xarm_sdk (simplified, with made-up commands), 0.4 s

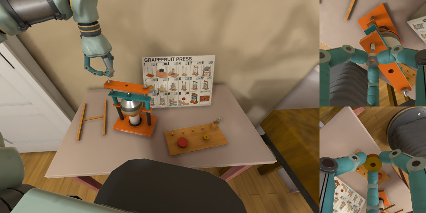R 336 -368 337, 1 0 -100, -65 76 0, 23, tips 0 -19 146, 18 9 146, -16 10 146. L 490 311 316, 1 1 -100, 100 -6 1, 16, tips 0 16 132, 15 -8 132, -14 -6 132. Base. Camera 103 15 600, 67 14 -73, 20 -98 0
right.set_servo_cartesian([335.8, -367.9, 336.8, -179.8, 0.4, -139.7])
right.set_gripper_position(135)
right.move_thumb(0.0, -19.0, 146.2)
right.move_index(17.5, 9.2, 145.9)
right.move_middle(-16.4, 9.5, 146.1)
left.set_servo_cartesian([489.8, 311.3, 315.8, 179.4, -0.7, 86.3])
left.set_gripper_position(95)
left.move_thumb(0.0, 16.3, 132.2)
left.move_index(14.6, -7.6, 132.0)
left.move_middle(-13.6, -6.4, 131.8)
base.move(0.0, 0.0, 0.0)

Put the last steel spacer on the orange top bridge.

right.set_servo_cartesian([335.8, -367.9, 337.0, -179.9, 0.5, -139.7])
right.set_gripper_position(46)
right.move_thumb(1.0, -6.2, 140.2)
right.move_index(1.9, 1.4, 138.0)
right.move_middle(-1.2, -0.8, 137.6)
left.set_servo_cartesian([491.4, 311.6, 292.3, 178.9, -0.4, 86.3])
left.set_gripper_position(6)
left.move_thumb(0.0, 14.1, 131.0)
left.move_index(11.2, -5.3, 130.0)
left.move_middle(-10.5, -4.5, 129.9)
base.move(0.0, 0.1, 0.0)
